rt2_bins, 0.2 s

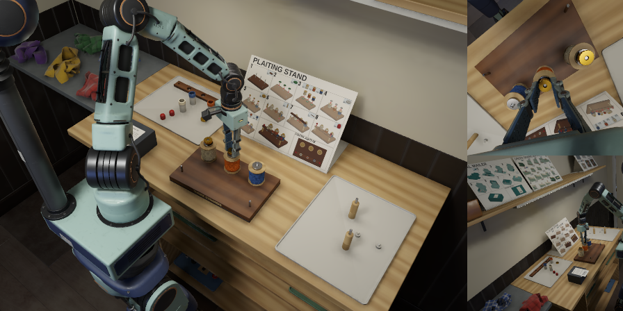R 449 -38 129, 0 0 -100, 30 95 0, 27. Base. Camera -352 -660 1103, 56 43 -71, 60 -80 -1

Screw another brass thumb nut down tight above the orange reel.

0 128 128 128 127 129 129 186 128 128 128
